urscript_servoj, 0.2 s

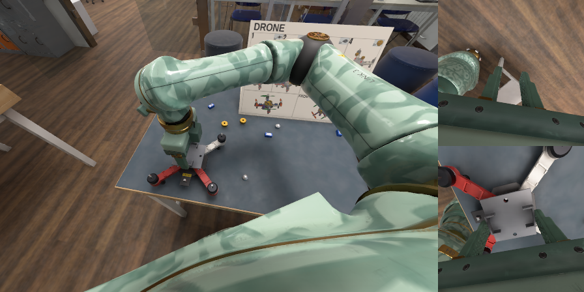R joints 97 17 -88 113 125 -113 73, 384 -15 79, -1 -1 -100, 88 -48 0, 76. L joints 75 82 -56 94 131 -124 -33, 437 519 121, 0 0 -100, 100 3 0, 31. Torso joints 276. Base. Head -20 57. Camera 157 -24 438, 51 -19 -84, -34 -94 0
servoj([1.6849, 0.2911, -1.5342, 1.9788, 2.1809, -1.9757, 1.2693]) # right
rq_move(80) # right
servoj([1.3144, 1.4254, -0.9718, 1.6481, 2.2777, -2.1665, -0.5833]) # left
rq_move(183) # left
set_torso([0.276])
set_base([0.000, 0.000, 0.0000])
set_head([-0.3497, 0.9989])

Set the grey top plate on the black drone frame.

servoj([1.6556, 0.2903, -1.5283, 1.9756, 2.1603, -1.9883, 1.2719]) # right
rq_move(105) # right
servoj([1.3109, 1.4245, -0.9728, 1.6472, 2.2735, -2.1615, -0.5867]) # left
set_torso([0.278])
set_base([0.000, 0.000, 0.0004])
